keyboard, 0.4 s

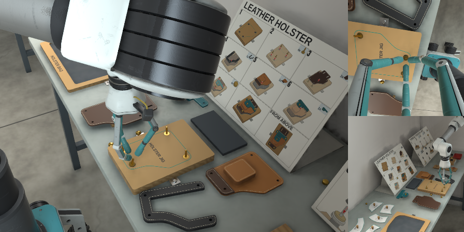R -101 641 626, 0 100 0, -99 0 -15, 12, tips 0 -14 199, 10 6 199, -10 6 199. Base. Camera 704, 0 64 76, 100 0 0

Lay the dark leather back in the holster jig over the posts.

> f13 q7 z3 thumb 0 1 0 index 3 1 1 middle -3 1 1
